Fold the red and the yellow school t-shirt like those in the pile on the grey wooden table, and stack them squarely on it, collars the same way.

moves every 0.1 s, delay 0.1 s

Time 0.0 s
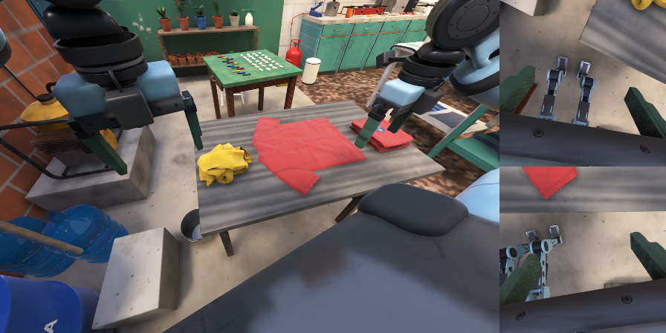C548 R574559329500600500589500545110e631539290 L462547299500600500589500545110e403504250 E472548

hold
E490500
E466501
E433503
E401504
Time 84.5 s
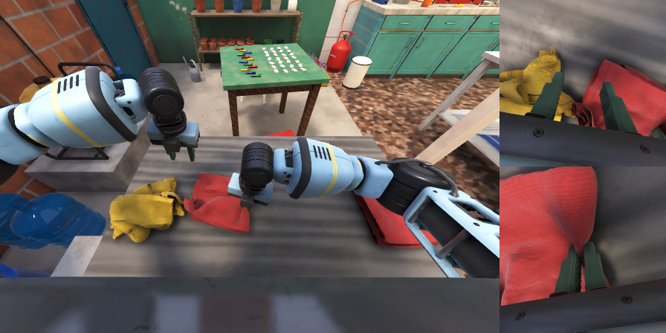C552 R495617308489599503596512475006e577567294 L448593333486599509599514501045e389542288 E500552

R497467502499500496500
R498464502499499496500
R498462501499499496500
R498462500499499496500e489475508
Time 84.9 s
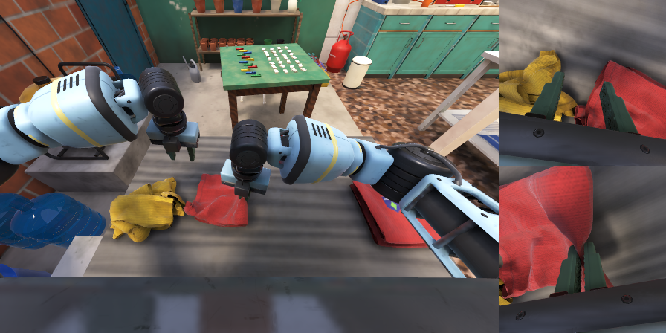C552 R493602308494600501597506475006e572559297 L448593333486599509599514501045e389542288 E500552

R499461501499498496500e490469508
R500462501499497496500e492462508
R501464501499497496500e494461506
R502466500499495496500e497461503
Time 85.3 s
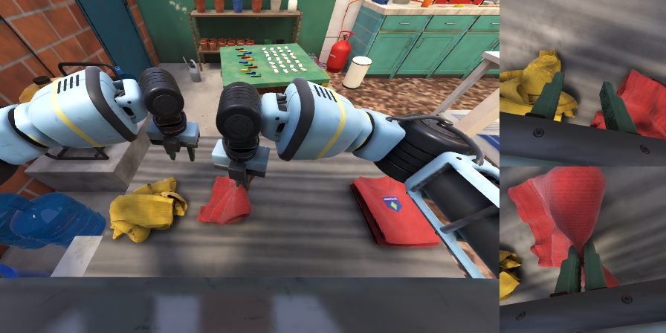C552 R493585308500600500598500479006e569544300 L448593333486599509599514501045e389542288 E500552

R505468499499491498500e501464501
R511469498499487499500e511465498
R519471496500485500500e519473496
R524471495500485500500e524474494
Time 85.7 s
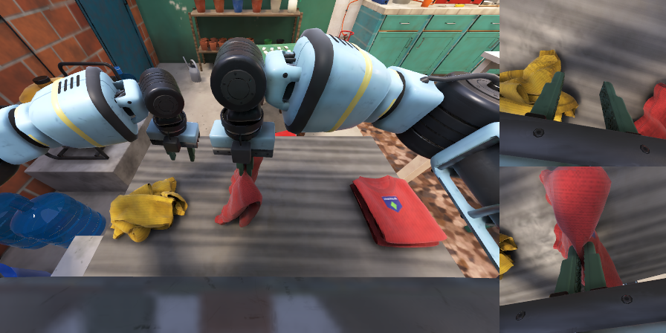C552 R498572307501600500600499496006e573530300 L448593333486599509599514501045e389542288 E500552

R527476494499486500500e525479493
R526478495499487500500e526483492
R521484496500490500500
R515490497500494500500
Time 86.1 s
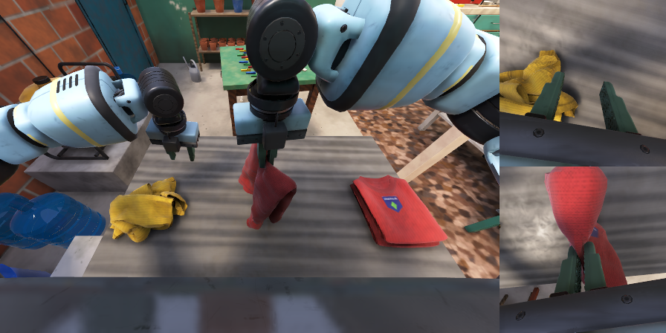C552 R508562305501600500599499514006e583522296 L448593333486599509599514501045e389542288 E500552

R508495498499497499500
hold
hold
hold
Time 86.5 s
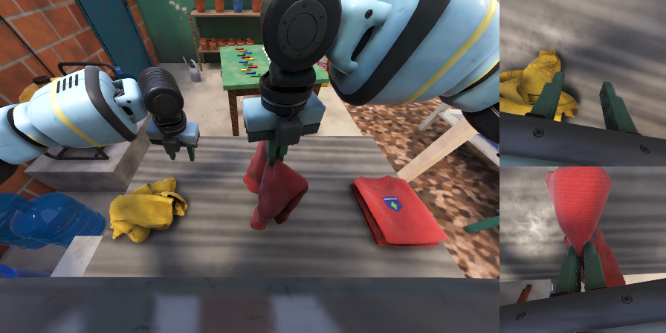C552 R510561304502600499599498517006e584522296 L448593333486599509599514501045e389542288 E500552

hold
hold
hold
hold
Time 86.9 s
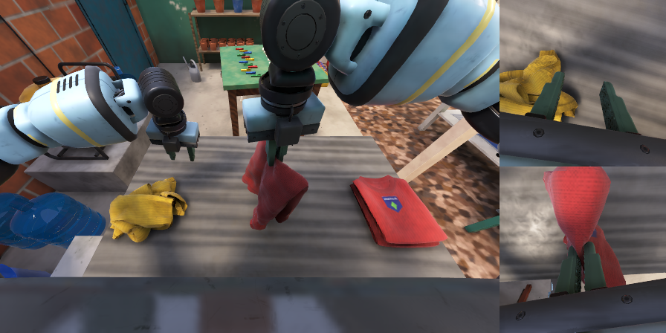C552 R510561304502600499599498517006e584522296 L448593333486599509599514501045e389542288 E500552

hold
hold
hold
hold
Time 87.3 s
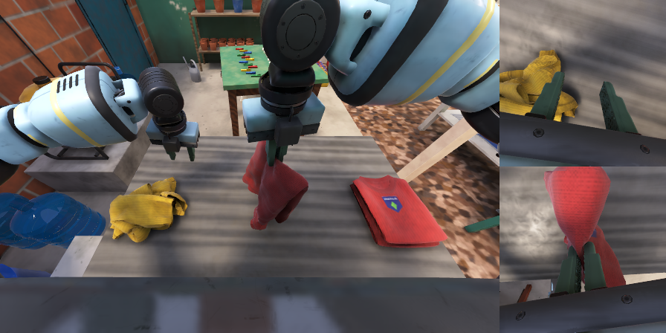C552 R510561304502600499599498517006e584522296 L448593333486599509599514501045e389542288 E500552

hold
hold
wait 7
B500499500
B498495500
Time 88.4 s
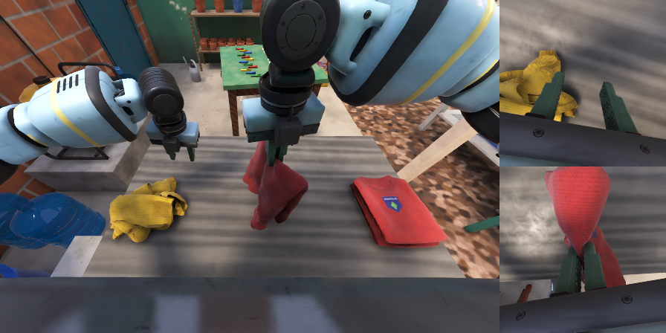C552 R510561304502600499599498517006e584522296 L448593333486599509599514501045e389542288 E500552

B494489500
R501500499501499501500 B490481500
B486474500
B484470500
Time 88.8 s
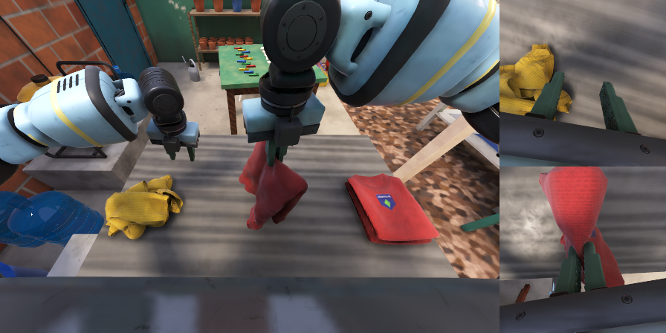C552 R510561304501600500598499517006e585522296 L448593333486599509599513501045e389542288 E500552

B483469500
B484469500
B485472500
B488478499
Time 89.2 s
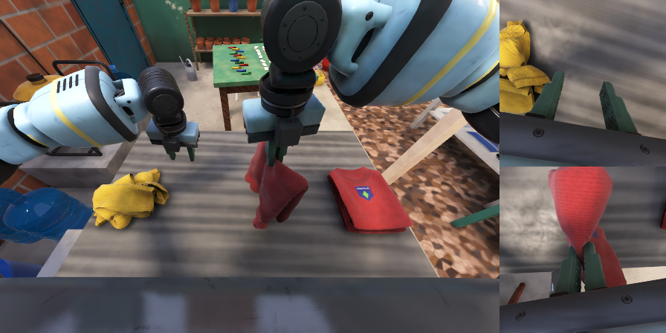C552 R510561304501600500598499517006e584522296 L447593333486599509599514501045e389542288 E500552

B492485499
R498500501
L498501501
hold
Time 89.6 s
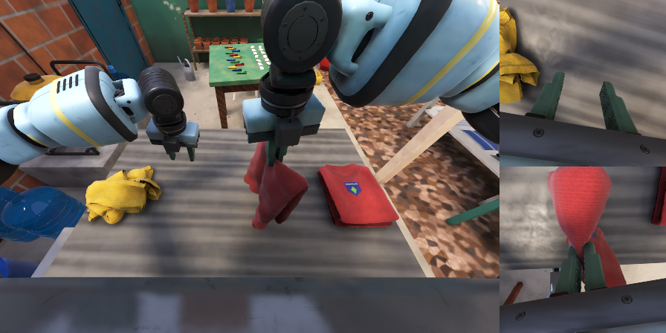C552 R510561304501600500598499517006e584522296 L447593333486599509599514501045e389542288 E500552

hold
hold
hold
hold
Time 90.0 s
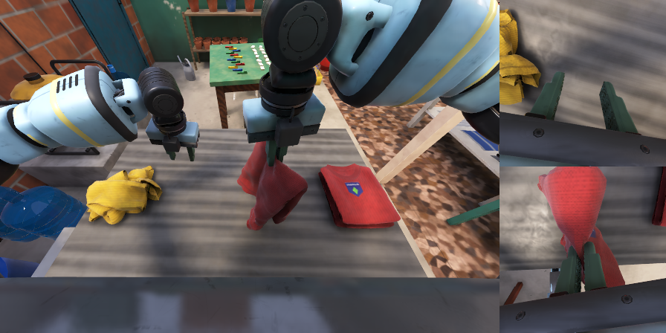C552 R510561304501600500598499517006e584522296 L447593333486599509599514501045e389542288 E500552

hold
hold
hold
hold
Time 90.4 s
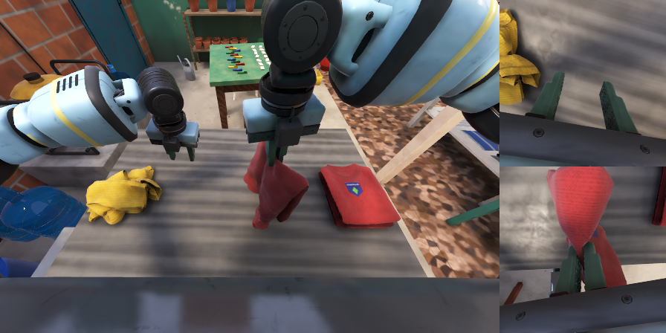C552 R510561304501600500598499517006e585522296 L448593333486599509599514501045e389542288 E500552

R504499502500498499500
R509497504501495498500e505491496
R515496507502492498500e511485493
R519494509502489497500e515487492
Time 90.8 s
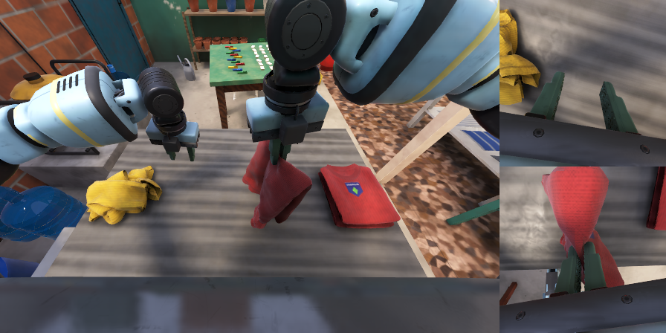C552 R514560306503600502597496524006e587519294 L448593333486599509599514501045e389542288 E500552

R524494511502486496500e516488491
R526493513502485495500e516487490
R526493513503485495500e517490490
R526493513503485495500e516494491
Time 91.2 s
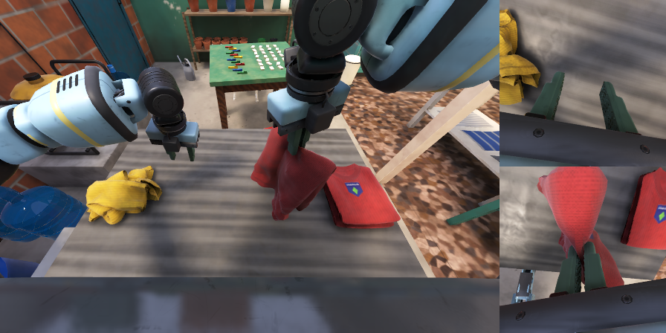C552 R525557311509599506590489543006e594514290 L448593332486599509599514501045e389542288 E500552

R526493513503485495500e516493490
R527496513502485495500e516490488
R526496513502484495500e516494489
R525496514503484495500e516498490
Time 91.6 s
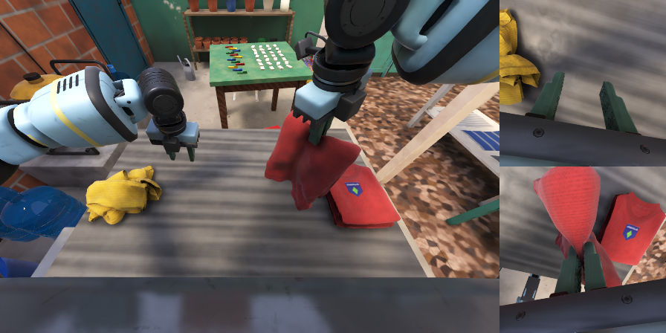C552 R536555317514598512577481561006e601511286 L448593333486599509599514501045e389542288 E500552

R525498514504485496500
R525499514504485496500
R525499515505485496500
R525499515507485497500
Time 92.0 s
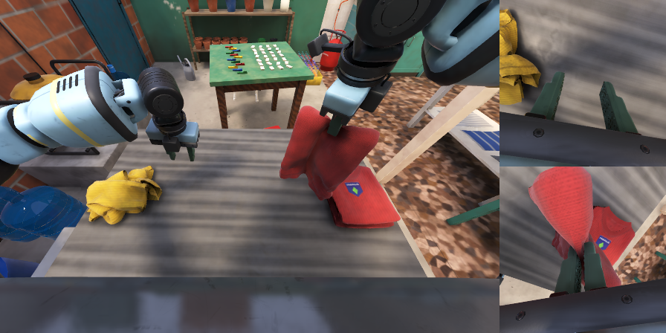C552 R547555323516596522560473575006e608513281 L448593333486599509599514501045e389542288 E500552

R524499515507486497500
R524499515507486497500
R523500515508486497500
R524500515508486498500
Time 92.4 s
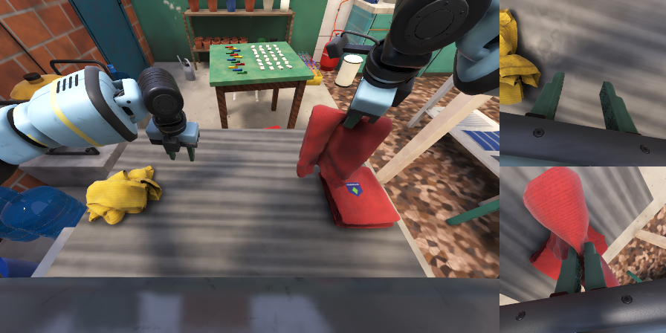C552 R557554329514592535543462582006e617517275 L448593333486599509599514501045e389542288 E500552

R523499515508485498500
R523499515508485497500
R523500515507486497500
R523500515507486498500
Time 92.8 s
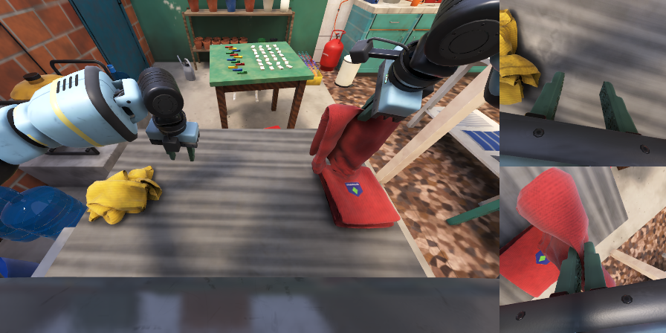C552 R568554336509588548523452585006e626521267 L448593333486599509599514501045e389542288 E500552

R523500515508486498500
R522501514508486497500
R520501513507487497500
R518501512506489498500
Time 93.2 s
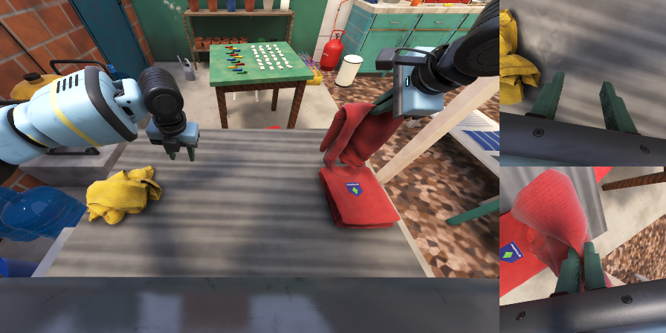C552 R577555342501582558504442582006e632526259 L448593333486599509599514501045e389542288 E500552

R514501510505491499500
R509500506503494499500
R504500503502497499500
R501500501
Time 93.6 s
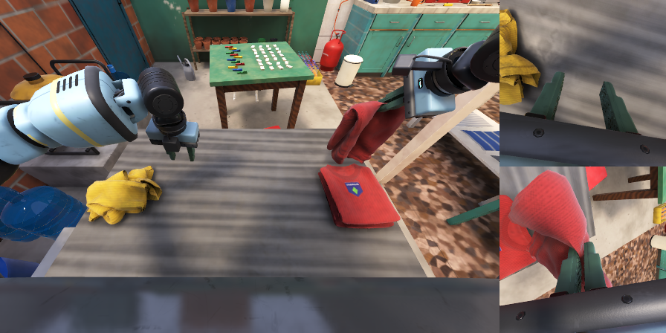C552 R582555345497579562496438579006e634528255 L447593333486599509599514501045e389542288 E500552

hold
hold
hold
hold
